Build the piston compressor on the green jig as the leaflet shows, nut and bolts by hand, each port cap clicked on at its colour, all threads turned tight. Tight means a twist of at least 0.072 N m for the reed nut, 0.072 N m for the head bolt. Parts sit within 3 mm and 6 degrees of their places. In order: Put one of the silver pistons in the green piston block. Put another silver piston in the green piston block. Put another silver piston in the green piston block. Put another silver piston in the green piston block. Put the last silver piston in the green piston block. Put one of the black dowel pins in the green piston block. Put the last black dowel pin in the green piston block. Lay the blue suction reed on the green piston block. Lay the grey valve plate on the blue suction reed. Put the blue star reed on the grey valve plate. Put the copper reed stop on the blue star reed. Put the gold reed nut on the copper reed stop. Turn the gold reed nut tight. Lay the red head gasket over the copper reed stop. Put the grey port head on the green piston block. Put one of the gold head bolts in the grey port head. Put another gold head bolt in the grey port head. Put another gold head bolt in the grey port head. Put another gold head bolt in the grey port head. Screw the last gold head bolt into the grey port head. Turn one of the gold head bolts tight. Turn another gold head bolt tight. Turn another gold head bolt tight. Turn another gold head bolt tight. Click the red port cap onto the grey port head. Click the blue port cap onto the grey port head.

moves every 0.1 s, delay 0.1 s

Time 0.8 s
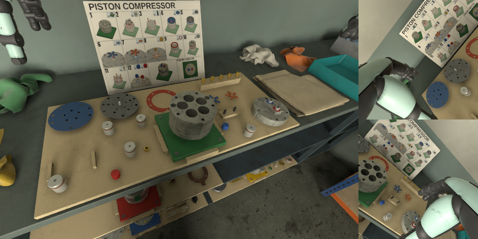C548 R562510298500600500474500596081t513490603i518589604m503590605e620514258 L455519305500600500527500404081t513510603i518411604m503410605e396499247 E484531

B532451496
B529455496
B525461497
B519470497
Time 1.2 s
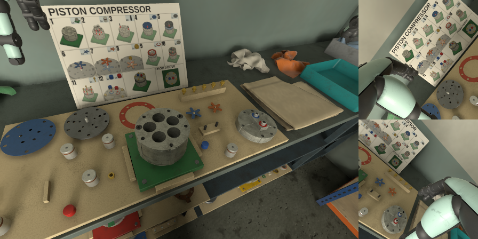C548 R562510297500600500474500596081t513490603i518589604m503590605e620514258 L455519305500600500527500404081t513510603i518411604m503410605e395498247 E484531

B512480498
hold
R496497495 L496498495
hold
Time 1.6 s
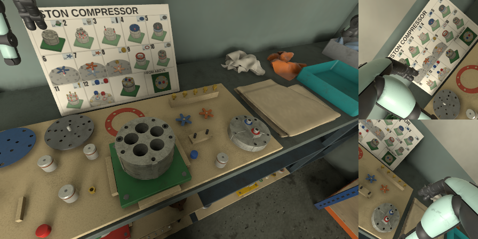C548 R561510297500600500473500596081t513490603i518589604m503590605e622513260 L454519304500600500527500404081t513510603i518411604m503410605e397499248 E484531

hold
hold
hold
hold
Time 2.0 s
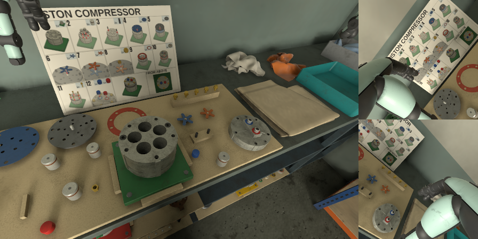C548 R562511297500600500473500596081t513490603i518589604m503590605e623514260 L455519305500600500527500404081t513510603i518411604m503410605e398499249 E484531

hold
hold
hold
R500498499 L500498499
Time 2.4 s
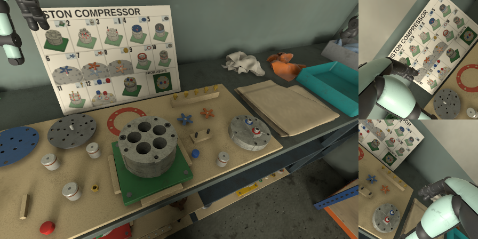C548 R562510297500600500473500596081t513490603i518589604m503590605e623514261 L455519305500600500527500404081t513510603i518411604m503410605e398499250 E484531

R501493497e501494497 L500492498e502485490
R501484495501500500500e502484493 L500484496501500500500e504468480
R500479494e503477490 L500478494e506463479
R500482496e503477490 L500481496e506469485
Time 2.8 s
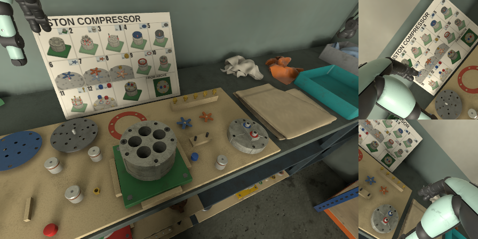C547 R561511299500600501473499596081t513490603i518589604m503590605e622516261 L454519307500600500527500404081t513510603i518411604m503410605e398496246 E484531

R499490501e502484494 L498491501e505482493
R498498504499500500500e500493497 L498500504499500500500e502493498
Re500498499 Le502501500
L499499501
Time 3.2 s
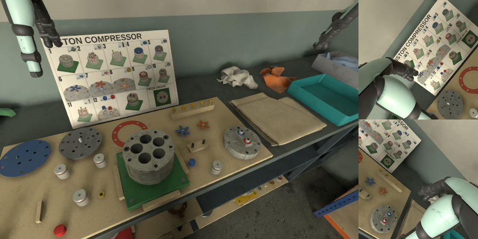C545 R560514304500600500473500596081t513490603i518589604m503590605e622515263 L453523311500600500527500404081t513510603i518411604m503410605e399493246 E484531

hold
hold
E505502
E524509
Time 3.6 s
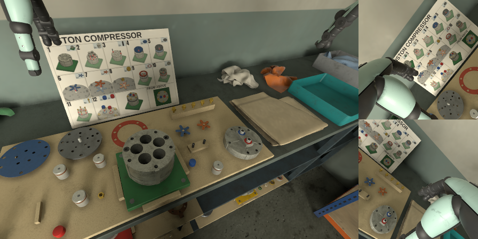C545 R560514303500600500473500596081t513490603i518589604m503590605e622515263 L453523311500600500527500404081t513510603i518411604m503410605e399493245 E484531

E547518
E561523
E553520
hold
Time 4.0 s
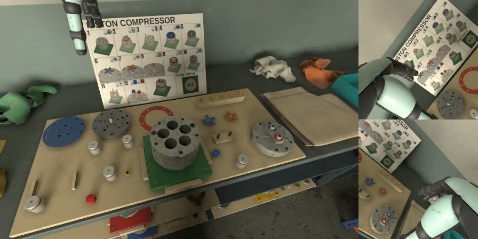C550 R573512292500600500492500600081t513490603i518589604m503590605e627513240 L470521319500600500509500400081t513510603i518411604m503410605e404491265 E495535

hold
hold
hold
hold
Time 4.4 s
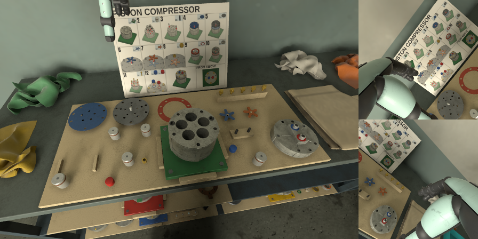C551 R578512287500600500499500600081t513490603i518589604m503590605e627513231 L477520322500600500501500400081t513510603i518411604m503410605e408491273 E499537

hold
hold
R496512501500496500500t500505501i500495501m500494500 L498512499500504500500t500495501i500505501m500506500
R492526504500491500500t500511501i500489501m500489500 L498527500500507500500t500489501i500511501m500511500
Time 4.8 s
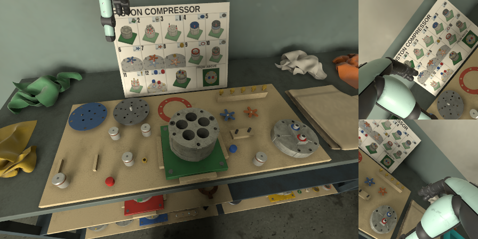C551 R578512287500600500498500600081t513490603i518589604m503589605e627513231 L477521322500600500500500400081t513510603i518411604m503411605e408491273 E499537

R489537506500487500500t500511501i500488501m500488500 L498539502500510499500t500489501i500512501m500512500
R487545507500484500500t500512500i500489500m500488500 L497547502500513499500t500488500i500511500m500512500
R486548508500483500500t500511500i500489500m500488500 L497550502500514500500t500489500i500511500m500512500
R486548507500483500500t500504500i500499500m500499500 L497551501500513500500t500496500i500502500m500501500
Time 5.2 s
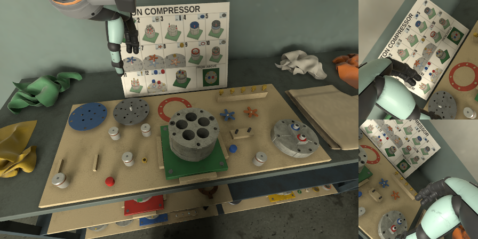C551 R573531291500600500477500597058t513504605i518574606m503575605e631524234 L476540323500600500483500401058t513496605i518426606m503425605e401501276 E499537

R486549507501483500500t501515499i500491499m500495499 L497551501500513499500t500485499i500509499m500505499
R486549507501483501500t500504500i500497500m500497500e502544513 L497551501500514499500t500496500i500503500m500503500e492521504
R486548507500483500500t500510499i500493499m500494499e499547514 L498551502500514500500t500490499i500507499m500506499e489535507
R486548507500483500500t499497500i500501500m500498500e495549514 L498551502500514500500t500503500i500499500m500502500
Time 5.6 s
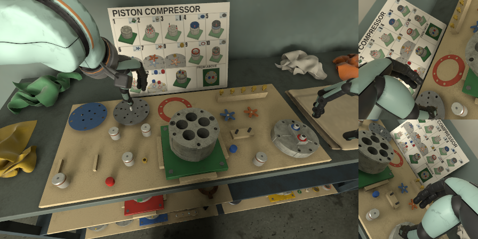C551 R567554295500600500452500588041t513514604i518567605m503569605e634542239 L475564324500600500463500407042t513486604i518433605m503431605e396513279 E499537

R486549508500483500500t500497500i500501500e491552512 L497551502500513499500
R486549508500483500500e487554509 L497548501500512499500
R487547507500484500500e483553506 L498538500500510500500
R488545506501485500500t500499500 L498527500500507500500
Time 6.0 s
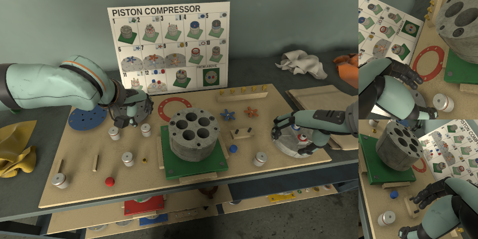C551 R560579299500600500429500570043t513512604i518567605m503568605e628570244 L475588325500600499444499417044t513488604i518433605m503432605e392533282 E499537

R490537505501487500500 L499514500501504499500
R492526504500490500500
R495513502 L499498499500500500500
hold
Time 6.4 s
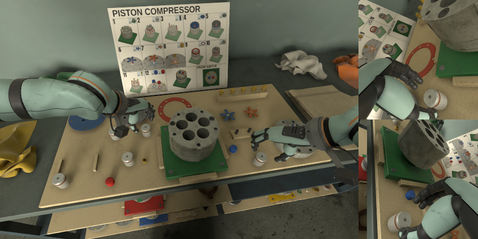C551 R557592301500600500419500559043t513511604i518567605m503568605e623581244 L474592326501600500441500419044t513489604i518432605m503432605e391536282 E499537

hold
hold
L500499499
hold
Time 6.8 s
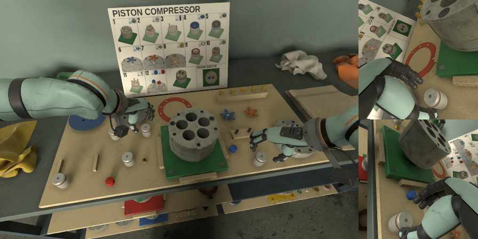C551 R557592301500600500419500559043t513511604i518567605m503568605e622582244 L474592326500600500441500419044t513489604i518432605m503432605e391536282 E499537

R501497498
hold
hold
hold
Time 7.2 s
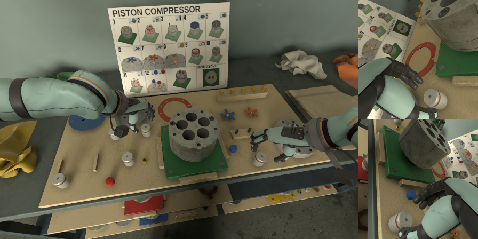C551 R557592301500600500419500559043t513511604i518567605m503568605e623581244 L474592326500600500441500419044t513489604i518432605m503432605e391536282 E499537

R500506500 L501505501
R501513501e492515496 L502512502
R500514501 L502514501
R500511500 L501511500
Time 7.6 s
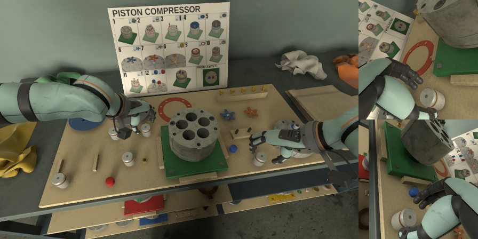C551 R557596302499600500419500559043t513511604i518567605m503568605e620586242 L475596327500600500441500419044t513489604i518432605m503432605e392539283 E499537

R500506498 L500506498
hold
hold
Rt500503500i500497500m500498500 Lt500497500i500503500m500502500
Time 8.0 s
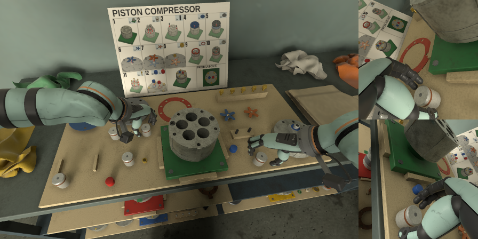C551 R557598301500600500419500559043t513511604i518567605m503568605e620587241 L475598327500600500441500419044t513489604i518432605m503432605e392540283 E499537

Rt500505500i500495500m500495500 Lt500495500i500505500m500504500
Ri500495500 Lm500504500
Rt500504500i500495500m500496500 Lt500496500i500505500m500504500
Rt500504500i500495500m500496500 Lt500496500i500505500m500504500
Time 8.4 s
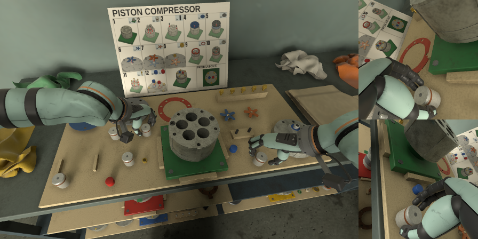C551 R557598301500600500419500559035t513515604i518563605m504563605e620587241 L475598326500600500441500419036t513485604i518437605m504436605e392540283 E499537

Rt500504500i500495500m500496500 Lt500496500i500505500m500504500
Rt500504500i500495500m500496500 Lt500496500i500505500m500504500
Rt500504500i500495500m500496500 Lt500496500i500505500m500504500
Rt500499500i500500499m500496500 Lt500496500i501500500m500504500
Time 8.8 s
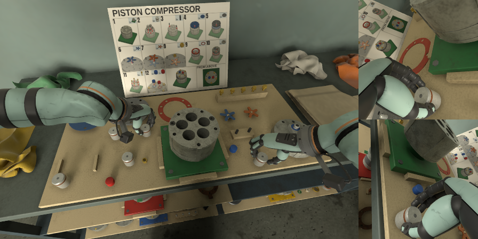C551 R557598301500600500419500559027t513519605i518558606m504559605e620587241 L475598326500600500441500419027t513481605i518442605m504441605e392540283 E499537

Ri500501500m500498501 Lt500501500i500499500m500504500
Rt500511497i500493498m500498499 Lt500491498i499507498m500502499
Rt501522494i499486496m500496498 Lt501481494i499514496m500505498
Rt501518496i499489497 Lt501483495i499511497m500503498
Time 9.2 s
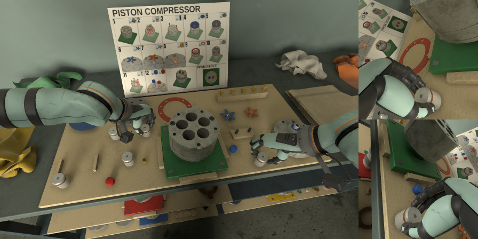C551 R557598301500600500419500559024t513520604i518556605m503557605e620587241 L475598326500600500441500419025t513480605i518444605m503443605e392540283 E499537

Rt502517496i499489497m500495498 Lt502482495i500511497m500504498
Rt502518495i500487497m500494498 Lt502482494i500512496m500505498
Ri500487496 Lt502481494
Rt502519494 Li499513496
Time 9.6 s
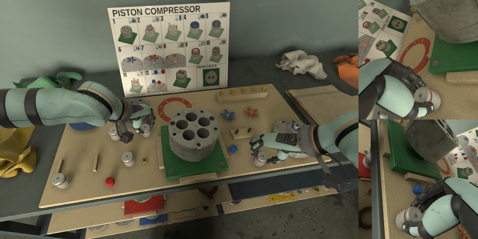C551 R557598301500600500419500559022t513521604i518555605m503557605e620587241 L475598326500600500441500419023t513478604i519444605m503442604e392540283 E499537

Ri499487496m501493498 Lt502481494m501506498
Rt502520494 Lt502480494i499514496
hold
Rt502521493i499486495m500493497 Lt503479493
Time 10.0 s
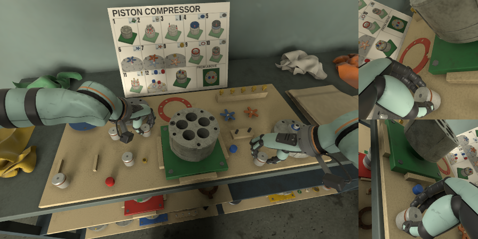C551 R557598301500600500419500559022t513521604i518555605m503557605e620587241 L475598326500600500441500419023t512478604i519444605m504442604e392540283 E499537

Li498515495m500507498
Rt503522493 Lt503478493
Rt503522492i498485495
Rt503523492m501492497 Lt503477492i499516495
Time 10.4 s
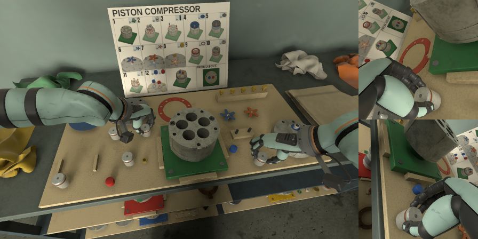C551 R557598301500600500419500559022t513522604i519555605m503557605e620587241 L475598326500600500441500419023t513478604i518444605m503443605e392540283 E499537

hold
Ri499484494 Lt503476491
Rt502524491 L499498499i499517494m500508497
Ri500483494 L499497499t503476491
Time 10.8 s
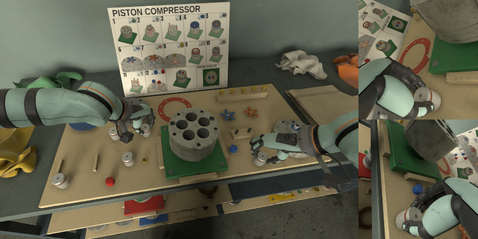C551 R557598301500600500419500559022t513522604i517555605m503557605e620587241 L475598326500600500441500419022t513478604i517444605m503443605e392540283 E499537

hold
hold
hold
R498485500
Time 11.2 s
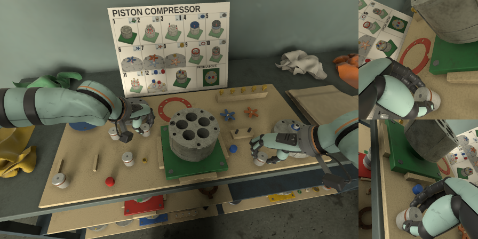C551 R557598301500600500419500559021t513522604i519555605m503558605e620587241 L475598326500600500441500419022t513478604i517444605m503443605e392540283 E499537

R496471501
R491462502e506473527
R485455504e503468535
R482451505501499500500e501461538
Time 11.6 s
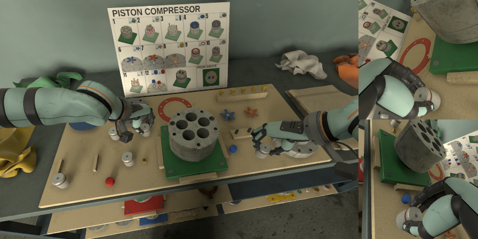C551 R554585303500600500419500559021t513522604i519555605m503558605e623579248 L475598327500600500441500419022t513478604i517444605m503443605e392540283 E499537

R480451505e497459537
R476454506t504524491m501491497e490462539
R470459508e482468541
R461474512e473480543 Lt502476491i500518493
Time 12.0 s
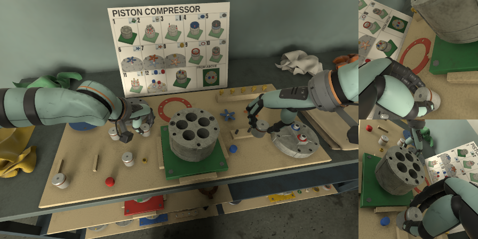C552 R545565306501600500419500559021t513522604i519555605m504558605e622561264 L475598326500600500441500419022t513478604i517444605m503443605e392540283 E499537

R454490514500500501500e465493542
R452503514e461505537
R455510513e461512530
R464512510e468514521
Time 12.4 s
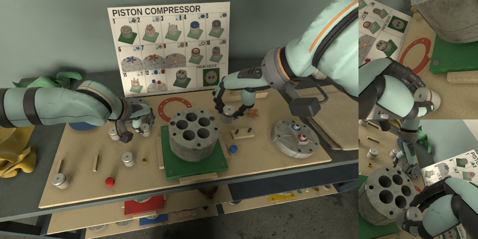C552 R525563312501600500419501559021t513522604i520555605m504558605e608555282 L475598326500600500441500419022t513478604i517444605m503443604e392540283 E499537

R474511506e476513513
R487506502
R496501500
hold
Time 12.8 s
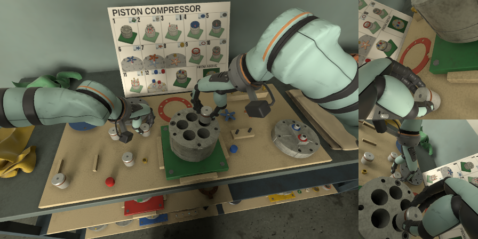C552 R516567315500600500419500559021t513522604i520555605m504558605e598558289 L475598326500600500441500419022t513478604i517444605m503443604e392539282 E499537

hold
hold
hold
R501502499 Lt501476491
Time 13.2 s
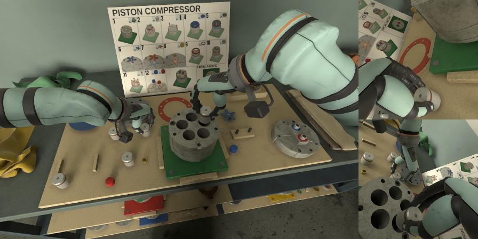C552 R516567315500600500419500559021t513522604i520555605m504558605e598559289 L475598326500600500441500419022t513478604i517444605m503443604e392540283 E499537

R501506499
R501508499
R500508499
R500504499
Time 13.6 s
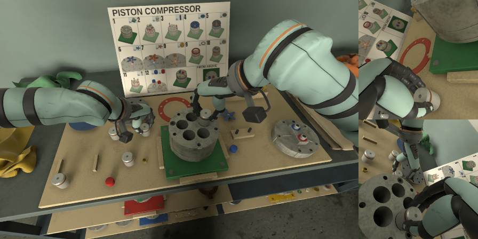C552 R516571315500600500419500559021t513522604i520555605m504558605e598562288 L475598326500600500441500419022t511478604i517444605m503443604e392540283 E499537

Rt505524491i497483493
hold
hold
R500503499
